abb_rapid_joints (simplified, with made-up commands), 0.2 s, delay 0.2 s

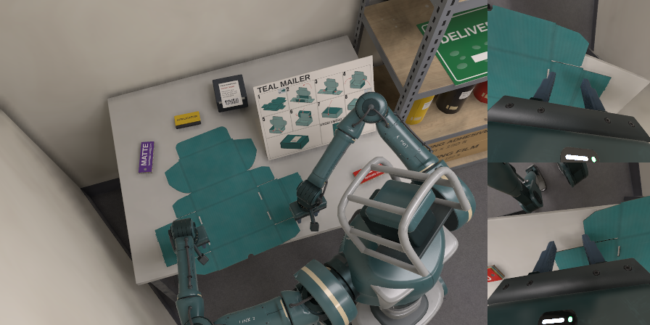R joints 108 2 -117 112 -82 60 -62, 304 33 846, -1 -1 -100, 25 97 -1, 51. L joints 85 72 -91 100 87 -83 13, 442 396 868, 3 0 -100, 25 97 1, 50. Torso joints 342. Base. Camera -62 430 2324, 40 -21 -89, -60 -80 -8
T_ROB_R: MoveAbsJ [107.6,2.2,-116.8,112.5,-81.5,60.3,-61.6], v10, fine, tool0;
T_ROB_R: g_MoveTo 50.6;
T_ROB_L: MoveAbsJ [84.6,72.4,-90.8,100.3,86.5,-82.6,13.4], v10, fine, tool0;
T_ROB_L: g_MoveTo 49.8;
Set_torso [342.1];
Set_base [0.0,0.0,0.0];

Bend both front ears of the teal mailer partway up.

T_ROB_R: MoveAbsJ [107.4,2.2,-117.0,112.8,-81.8,60.0,-61.2], v10, fine, tool0;
T_ROB_L: MoveAbsJ [80.9,78.1,-90.9,93.5,86.2,-80.0,0.8], v200, fine, tool0;
